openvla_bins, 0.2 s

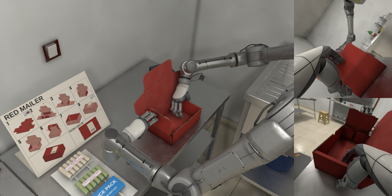R 199 72 1439, 24 85 48, -66 50 -57, 55, tips 13 15 134, 25 86 135, 6 87 135, -11 87 131. L 7 131 1235, 35 -1 94, -59 78 23, 83, tips 11 -1 134, 25 -100 136, 6 -102 135, -11 -102 131. Base. Camera 1001, 1 -77 -64

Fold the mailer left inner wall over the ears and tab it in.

128 128 128 128 128 128 136 128 128 128 128 128 128 128 128 128 128 128 128 142 115 142 140 122 137 214 128 129 128 128 127 127 128 127 128 128 128 128 128 128 128
